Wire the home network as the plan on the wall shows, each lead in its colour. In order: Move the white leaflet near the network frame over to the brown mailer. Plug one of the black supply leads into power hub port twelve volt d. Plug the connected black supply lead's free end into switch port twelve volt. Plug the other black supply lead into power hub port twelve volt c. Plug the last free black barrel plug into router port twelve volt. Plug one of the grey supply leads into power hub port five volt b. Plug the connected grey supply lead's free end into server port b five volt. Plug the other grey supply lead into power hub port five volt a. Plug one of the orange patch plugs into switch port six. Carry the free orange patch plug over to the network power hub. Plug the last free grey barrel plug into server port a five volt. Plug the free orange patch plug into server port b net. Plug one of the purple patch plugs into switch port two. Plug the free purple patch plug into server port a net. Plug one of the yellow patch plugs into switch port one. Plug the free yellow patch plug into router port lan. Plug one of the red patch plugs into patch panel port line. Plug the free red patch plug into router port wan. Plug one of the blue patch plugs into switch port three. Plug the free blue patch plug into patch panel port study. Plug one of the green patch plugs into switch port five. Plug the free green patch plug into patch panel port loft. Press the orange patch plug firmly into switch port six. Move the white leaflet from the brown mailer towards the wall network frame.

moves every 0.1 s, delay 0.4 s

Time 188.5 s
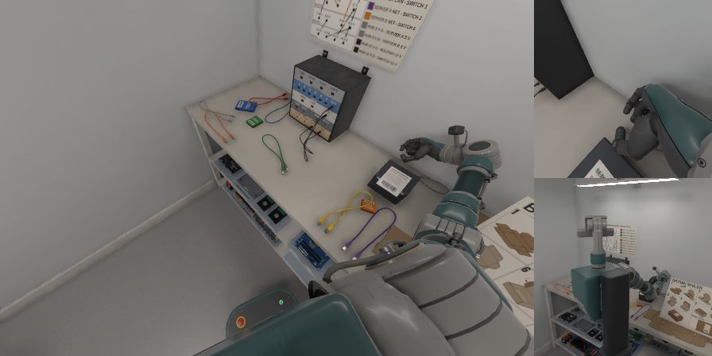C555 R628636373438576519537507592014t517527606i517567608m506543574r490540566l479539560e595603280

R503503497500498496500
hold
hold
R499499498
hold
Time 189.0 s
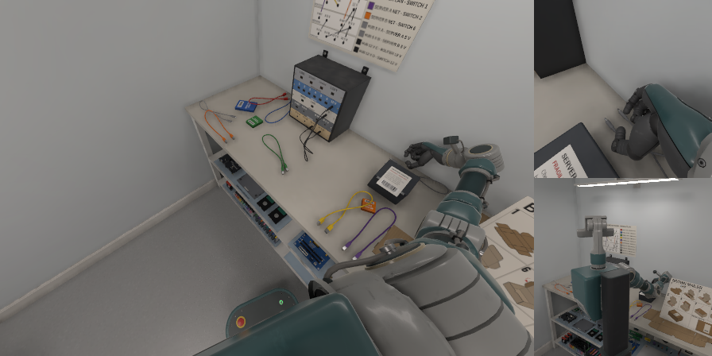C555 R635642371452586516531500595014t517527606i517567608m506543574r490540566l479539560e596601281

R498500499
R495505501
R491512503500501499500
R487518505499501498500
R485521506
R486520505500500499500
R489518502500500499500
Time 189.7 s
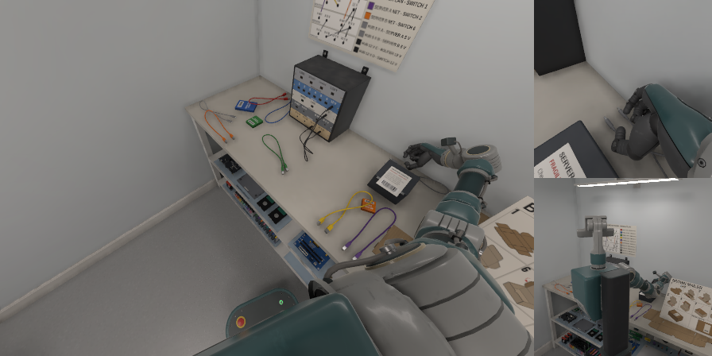C555 R635644371452587515530500595014t517527606i517567608m506543574r490540566l479539560e595602281

R494512499
R496509497
R497507495
R498506494
R498506495
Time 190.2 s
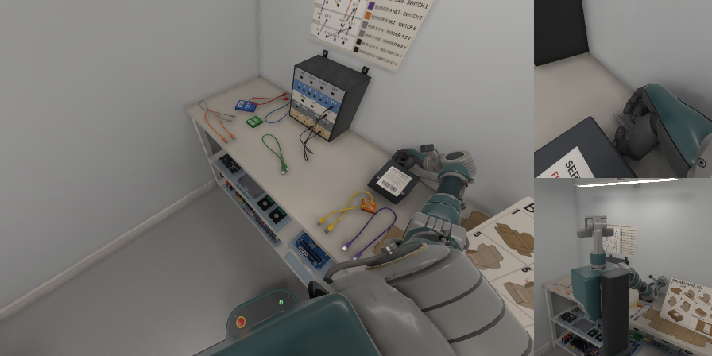C555 R629654374454588514531500595014t517527606i517567608m506543574r490540566l479539560e591606282

R498506496
hold
R497503496t501497501
hold
Rt501496502m500500501
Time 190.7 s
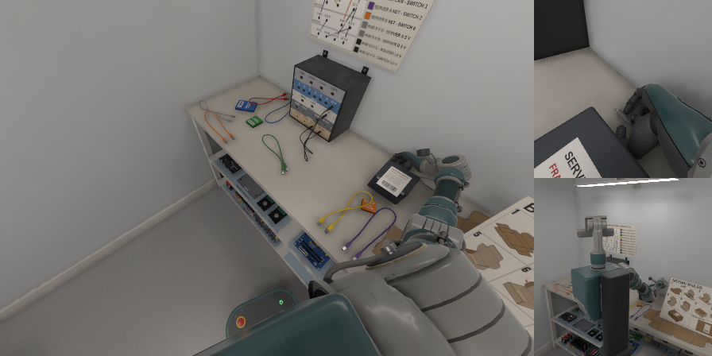C555 R628658373454588514531500595012t517529606i517567608m506543574r490540566l479539560e590607282

hold
Rt500495502i499500500
R497501495t500495501
R496500494t500500501i500497500
Rt500501500i500495500
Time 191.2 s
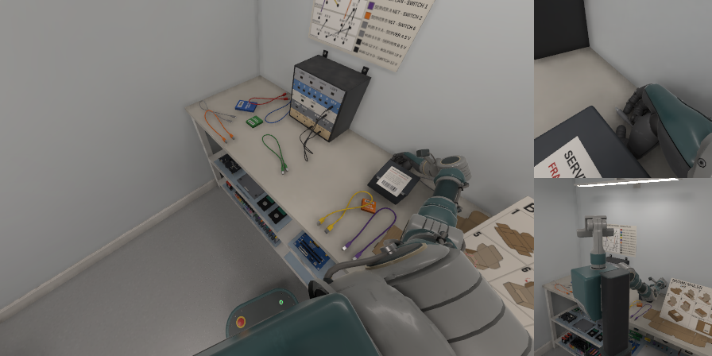C555 R629658373455588515531500595011t517529606i518567608m506543574r490540566l479539560e590607282

Rt501501501i501495500
R497501496t501501501i501495500
Rt501501501i501495500
Rt500501500i500495500
R498500498t500502500i500495500
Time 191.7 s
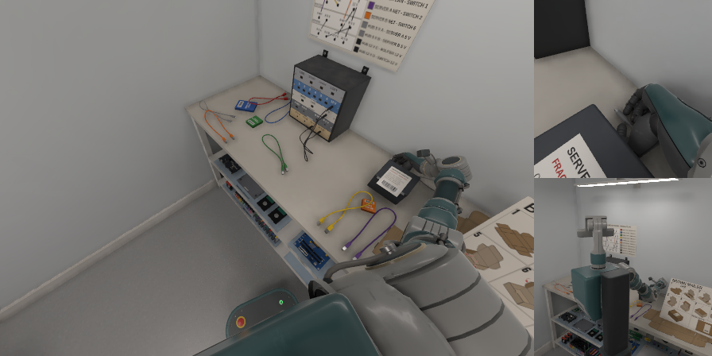C555 R628658372455588514530500595006t517532606i518564608m506543575r490540566l479539560e590608280

Rt500498499i500499499m500500499
Rt501501499i501497498m500500497r500500498l500500498
Rt501501498i501497497r500500497l501500497
R498499497t501502499i501496498m500500497r500500497
R498494497t501502499i500496499m500500497r500500497l501501497
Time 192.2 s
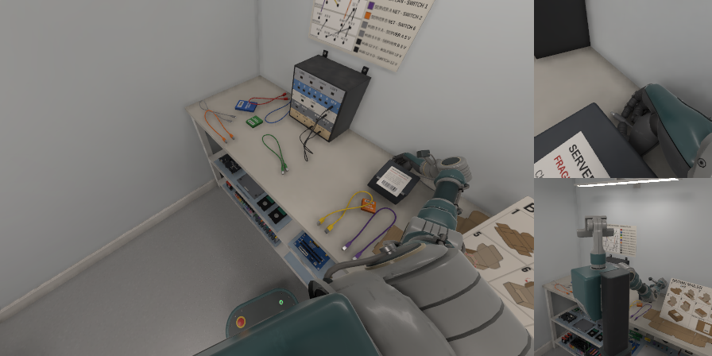C555 R628658372454588514530500595000t517535606i518558608m506543575r490540566l479539560e590608280

R498487498m500500497r500500497
R497478498t501502499i500496498m500500497r500500497l500500498
R495471500i501495498m500500497r500500497l500500498
R488462506500502501500m500500497l500500498
R481452511500502502500m500500497r500501497l500501498
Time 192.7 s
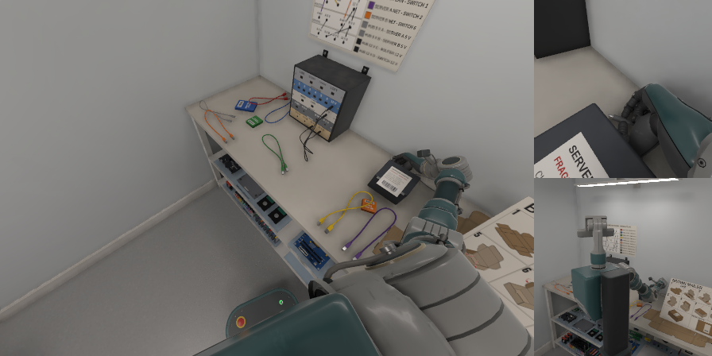C555 R628657372454588514530501595000t517537605i519556608m506544570r490540562l479540556e590608280

R476447514499502503500t502504499m500500497l500501498
R475447515499502503500
R476447515499502503500m500501498r499501499l500501499
R478447513500502504500
R478446511501502504500
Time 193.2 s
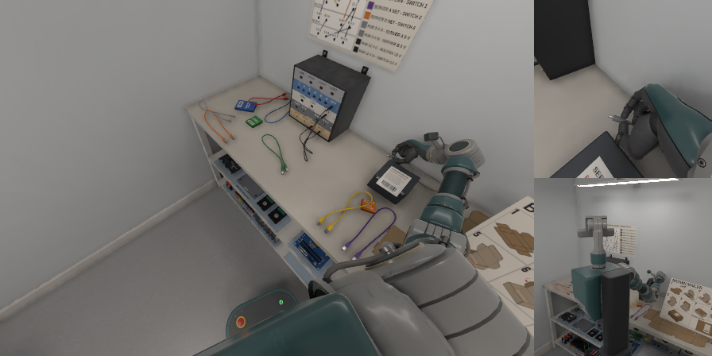C555 R623640375453587514531501595000t516536605i519556608m506544565r490540558l479540552e591608279

R479446508502502504500r500502499
R479445505504503505500t501502499i501497498m500500501r500501500
R480445503507504506500m500500502r500501501l501500501
R480445501508504506500i500498499m500500503r500499503l501499502
R480445500507504506500m500500503l501499503
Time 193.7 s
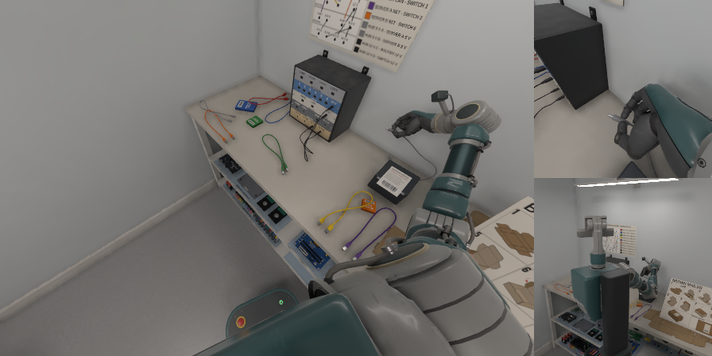C555 R611613383448584516535504594000t517536606i519556608m506545563r490542556l478542551e592604284

R480445499507504506500m500499503r500499502
R480446497507504506500
R478448496507504505500
R477449496505503504500
R476450495
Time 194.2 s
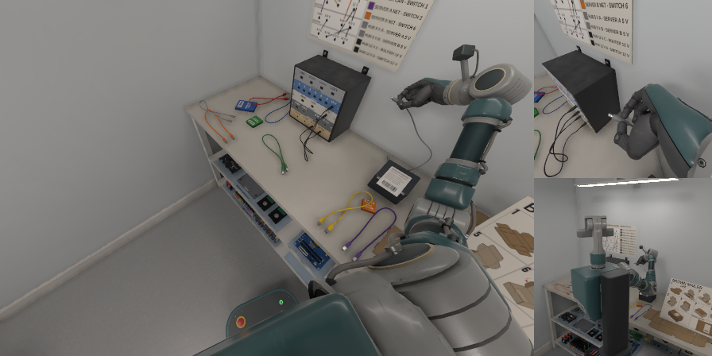C555 R601585385442576529541497591000t518536606i519556608m506544566r490541559l479541553e592600289

R476451494501500501500r500500501
R474452493i501497498
R473453492t500503499i501496498m500501499r500500499
R473453492m500501498r500501498l500500499
R474456492t500504498m500501498l500501498
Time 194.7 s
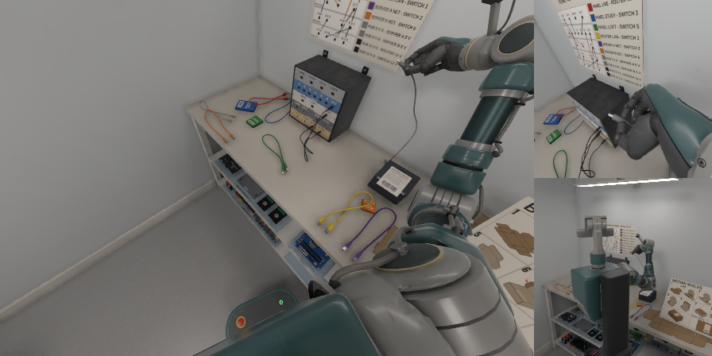C555 R590559384439570537546493588000t518536606i519556608m506543567r490541560l479541554e593594294

R478463493i500495497m500500498r500501498
R483473494t501505498i501495497m500500498r500501498l500501498
R491485496t500505498r500501498
hold
hold
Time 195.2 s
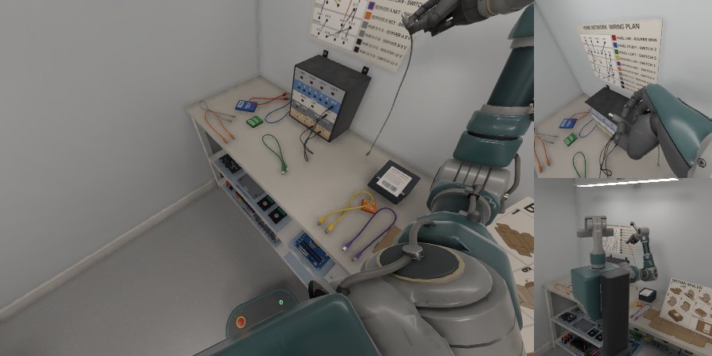C555 R576536381439570537546493588000t518536606i519556608m506545565r490542558l478541553e598578300

R499499499
hold
hold
hold
hold
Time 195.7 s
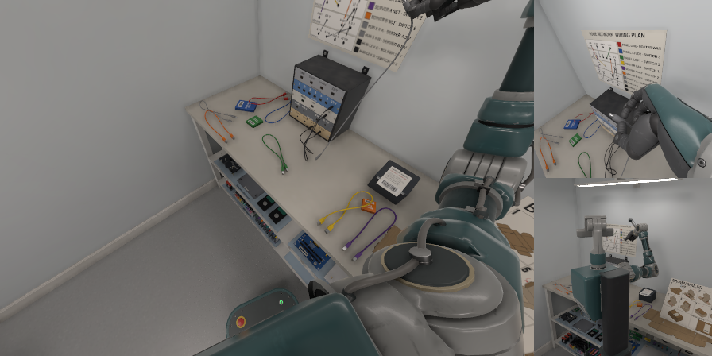C555 R573531380439570537546493589000t518536606i519556608m506545564r490543556l478542551e599572301

hold
R499499498
hold
hold
B501501499
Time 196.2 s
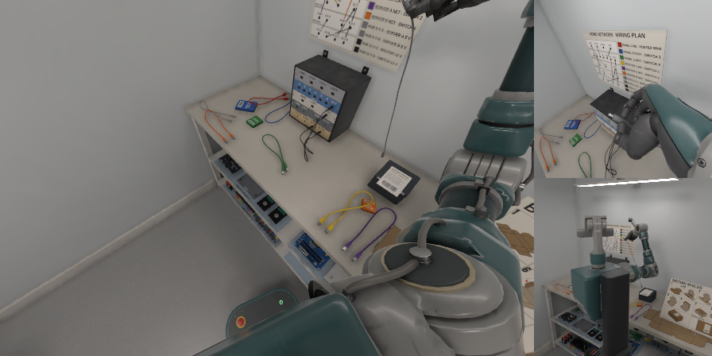C555 R573531380439570537546493589000t518536606i519556608m506544564r490543556l478542551e599572301

B504503496
B509508491
B514513485
B520519480
B526524474
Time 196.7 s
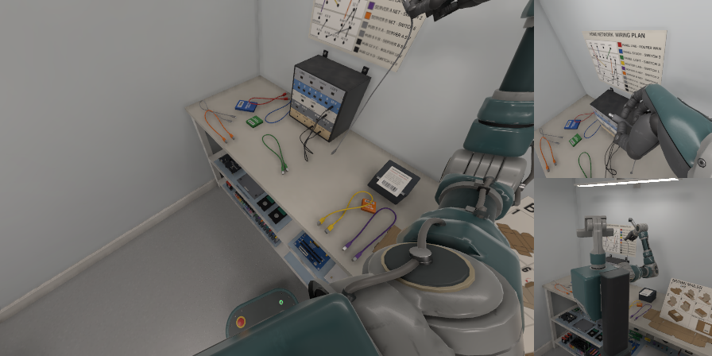C555 R573531380439570537546493589000t518536606i519556608m506544564r490543556l478542551e599572301

B531528469
B536532464
B540535460
B545538455
B548541451
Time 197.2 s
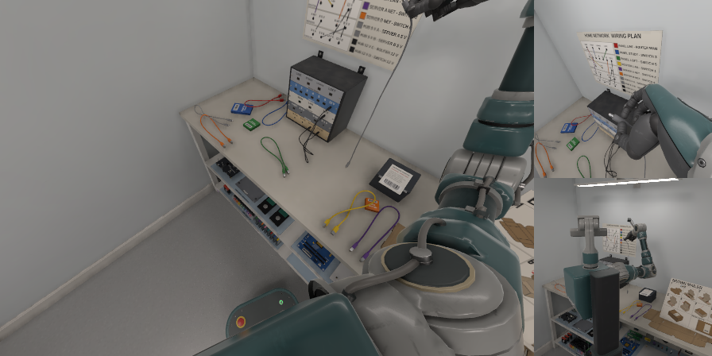C555 R573531380439570537546493589000t518536606i519556608m506545564r490543556l478542551e600572301

B551544448
B554546446
B556547445
B558549443
B558549442
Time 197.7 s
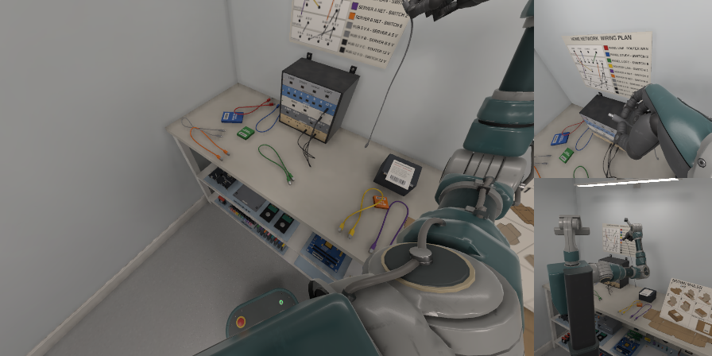C555 R573531380439570537546493589000t518536606i519556608m506544564r490543556l478542551e600572301

B559550441
B558549442
B558549443
B556547444
B554545446
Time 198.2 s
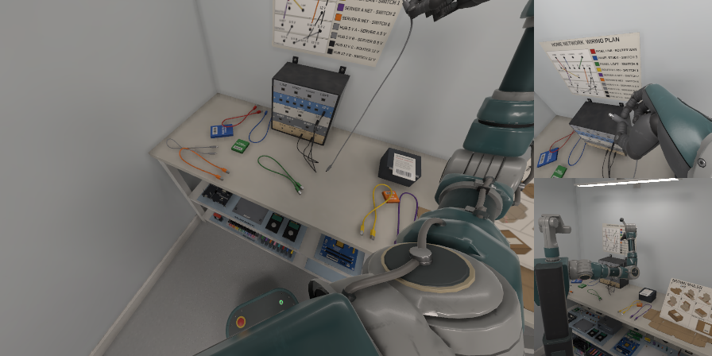C555 R573531380439570537546493589000t518536606i519556608m506544564r490543556l478542551e601572301

B550543449
B547541453
B543538456
B539534460
B535530465
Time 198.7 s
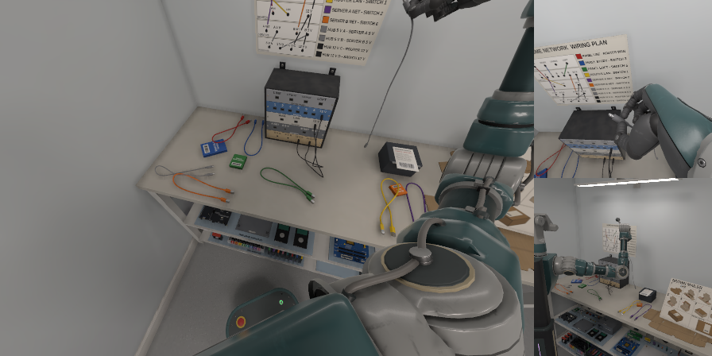C555 R574531380439570537546493589000t518536606i519556608m506544564r490543556l478542551e601572301

B530526470
B525522475
B519517480
B513513486
B507507492
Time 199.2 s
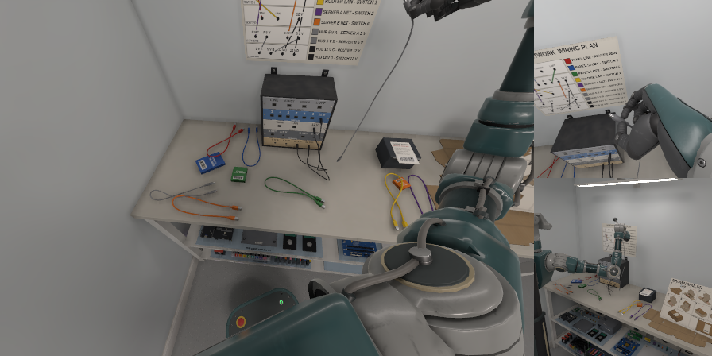C555 R574531380439570537546493589000t518536606i519556608m506544564r490543556l478542551e601572301

hold
hold
hold
hold
hold
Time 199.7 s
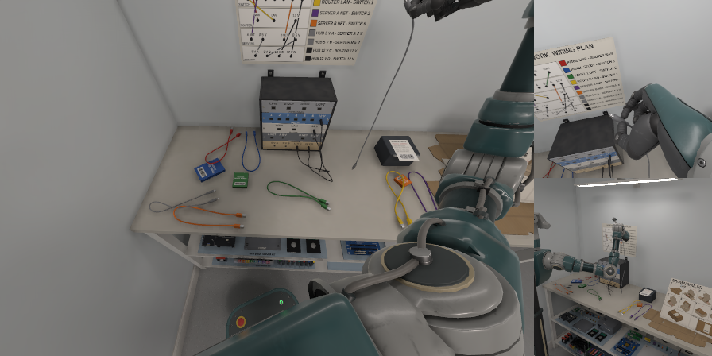C555 R574531380439570537546493589000t518536606i519556608m506544564r490543556l478542551e600572301

R500500496497504502500
R503502494494507505500
R505503491493511508500
R505505490492513510500
R504505491491513512500e507498492
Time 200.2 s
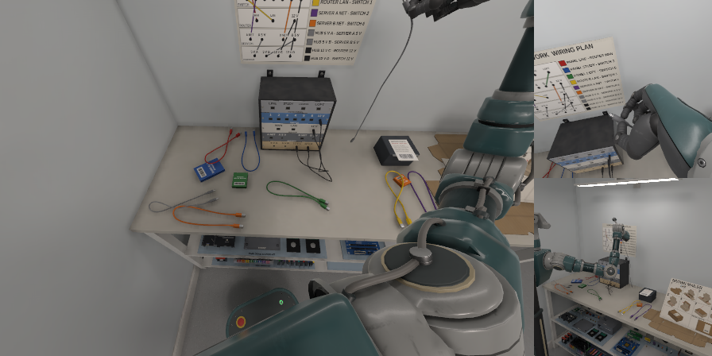C555 R573531380439570537546493588000t518536606i519556608m506544564r490543556l478542551e599572301

R503504494490511514500e510493490
R503502495491510514500e512490488
R502502496492510515500e509494490
R502503496493511515500e508496490
R503504496493511515500e504500494
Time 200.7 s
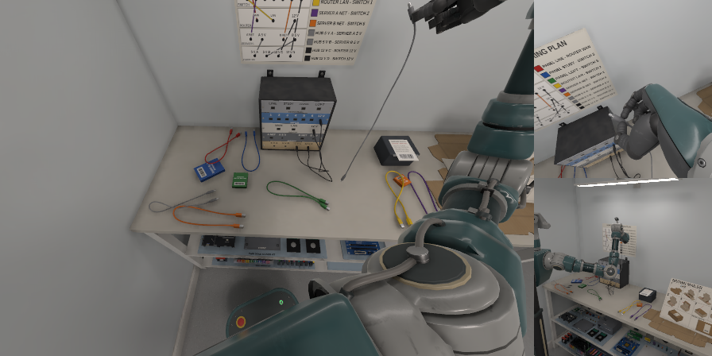C555 R576533377435564540562515577000t518536606i519556608m506544564r490543556l478542551e600572299

R503505495493510515500e502504495
R503505495494510516500e502506495
R503506495495510516500e500510496
R503507494495510516500e499513496
R503508494496510516500e498515495
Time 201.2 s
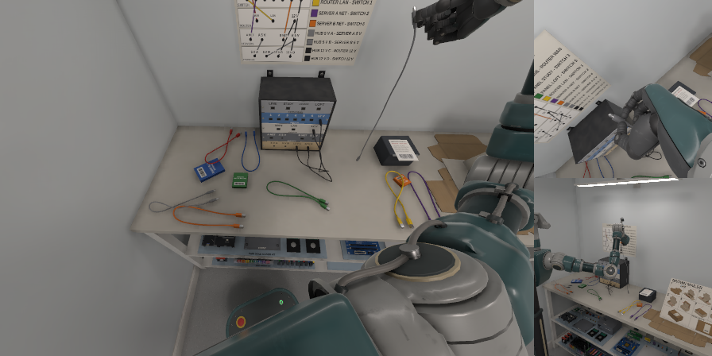C555 R577535376428552545568542561000t518536606i519556608m506545564r490543556l478542551e605569294

R502509494496511516500e499516493
R501509494497511516500t501505498m500501499e499517492
R500510494498510516500e495521495
R499517494498506513500e490527497
R498525494498502510500e491529492
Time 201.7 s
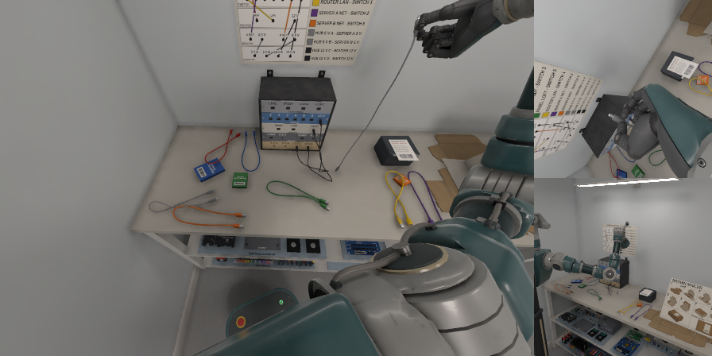C555 R579538374424534555562565544000t518536606i519556608m506545564r490543556l478542551e605574292

R496535494499498505500e493531484
R496542492499496502500e491534482
R495546491499495500500e486536483
R494546492499494499500e484535483
R493546492499494499500e484532481
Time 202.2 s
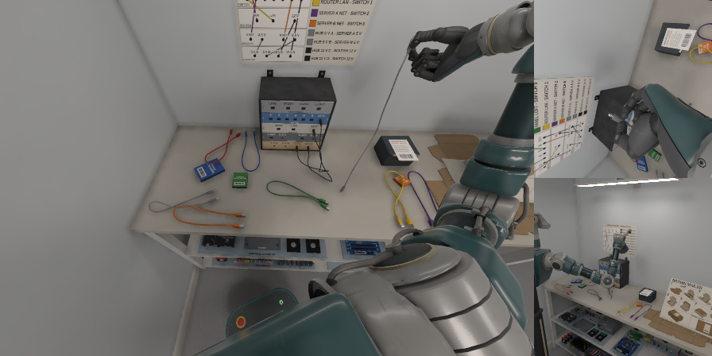C555 R579547372425519563549580534000t518536606i519556608m506545563r490543556l478542551e602586289

R492546491499495499500e485530480
R487544488501496497500
R480540486503497494500
R470534483506500489500
R463528481508503485500
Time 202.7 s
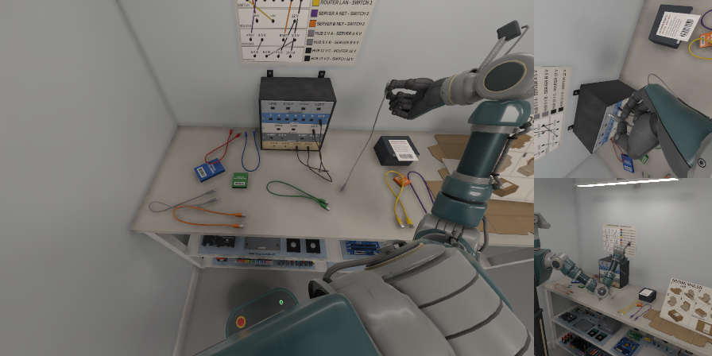C555 R576571368419520555546581538000t518536606i519556608m506545563r490543556l478542551e595603280

R458523479509505484500
R456521479510505484500
R456523482510505484500
R457526486510505483500e467521469
R460527492507505484500e467518478
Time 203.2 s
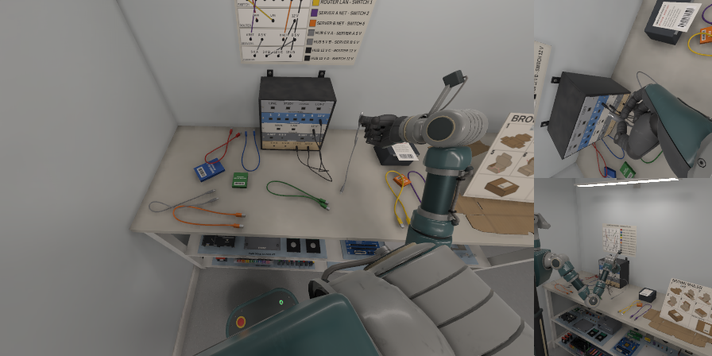C555 R563589361423528557558568545000t518536606i519556608m506545563r490543556l478542551e585618266

R463528497502505484500
R468528503496506484500
R472528507492508484500
R474529511490509485500
R474531513490508485500
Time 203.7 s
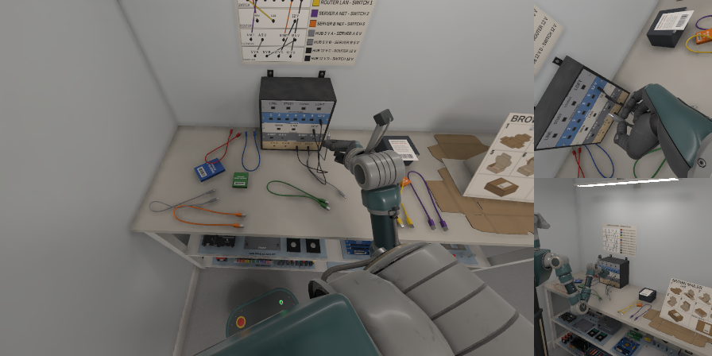C555 R542602355438539568578542547000t518536606i519556608m506545563r490543556l478542551e571629251

R474533515490508484500
R474534516490508484500e474501529
R473534517490508485500e473499529
R474534516490508486500e471498528
R479530514491507487500
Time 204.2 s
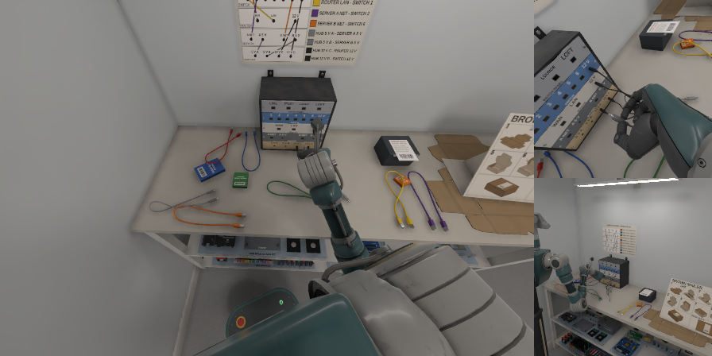C555 R529619360461562568592524531000t518536606i519556608m506545563r490543556l478542551e560632260

R484525513492506489500
R489524514495503493500e490495518
R493527516e497495512
R498528518e499497508
R499527517e497498506
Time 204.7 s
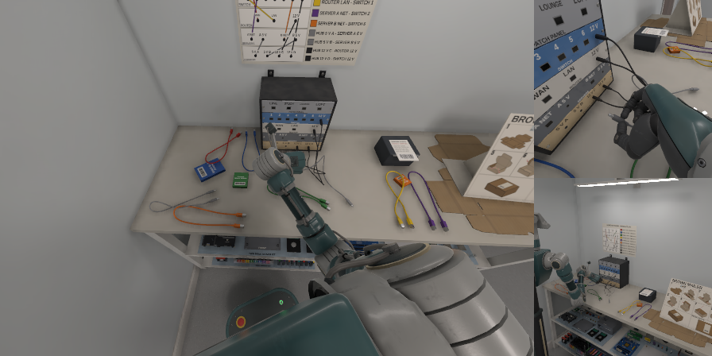C555 R518636368488580559599503516000t518536606i519556608m506545563r490543556l478542551e546632274

R499524514
R500521510
R500516505
R500511501
R500505499
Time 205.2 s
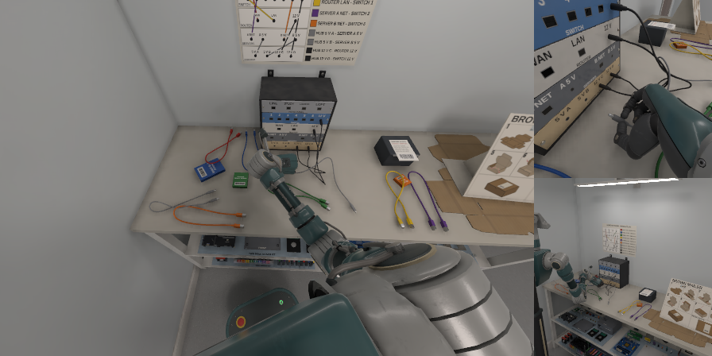C555 R516650377493582556599500514000t518536607i519556608m506545563r490543556l478542551e542630280

R500502499
hold
hold
hold
R499501499
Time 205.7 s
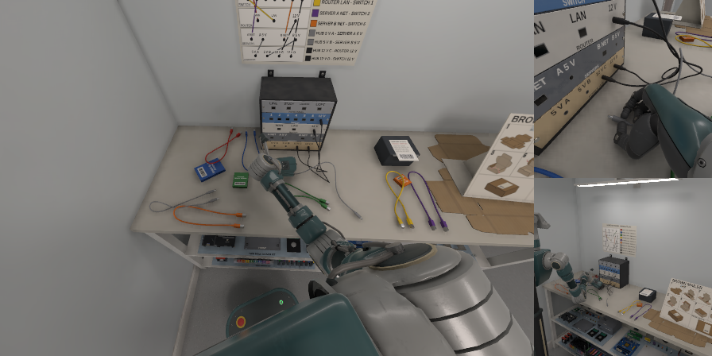C555 R516657379492582557599500514000t518536607i519556608m506545563r490543556l478542551e541630280

hold
R499502499t500502498i500498498m500499502r500499501l500499501
Rt499498499i499503499m500498507r500498505l501499502
R500501498t499495501i498506500m500500508r500499506l501498507
R500500498i499507501m500499506r500499505
